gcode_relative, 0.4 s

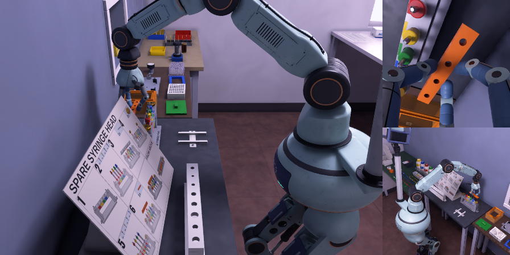R 551 -228 942, 1 0 -100, 99 -13 1, 25, tips 0 -21 147, 16 11 146, -17 11 145. Base. Camera 401 823 1452, -5 -87 -49, -100 5 1

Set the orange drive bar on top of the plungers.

G91 G1 X-25.0 Y8.4 Z33.4 A0.1 B0.2 C5.5 S10.1
